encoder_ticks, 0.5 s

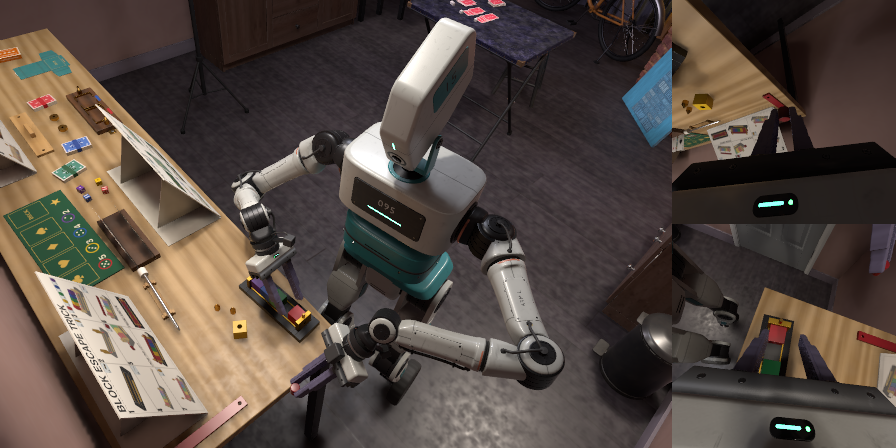R joints 29 42 -26 128 -104 93 -33, 374 -107 99, 10 54 -84, 99 -2 11, 56. L joints 92 45 -99 118 -128 52 -125, 544 69 139, 60 -38 -71, 54 84 0, 21. Torso joints 372. Base. Camera 872 314 1192, -55 -34 -76, -61 79 8
2380,2522,1752,3510,859,3104,1677,56,3090,2556,927,3386,589,2637,627,21,372,0,0,2048

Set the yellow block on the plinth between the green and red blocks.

2661,2508,1451,3545,678,3217,1651,56,3092,2557,927,3387,592,2638,626,0,371,0,0,2048
